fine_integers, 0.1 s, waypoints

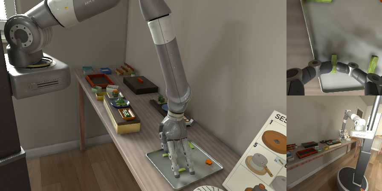R 411 -394 15, 0 0 -100, -41 -91 0, 5, tips 0 -16 158, 30 125 157, 0 13 160, -30 121 160. Base. Camera -198 -781 580, 67 62 -40, 70 -70 9
41098,-39399,1484,30711,-6514,6,542,0,-1575,15811,3034,12479,15687,0,1297,16022,-3034,12147,15990,0,0,0

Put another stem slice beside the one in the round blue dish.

41126,-39369,1566,30778,-6563,-32,0,0,-1226,15812,3034,12461,15700,0,847,16022,-3034,12505,15646,-9,0,-9
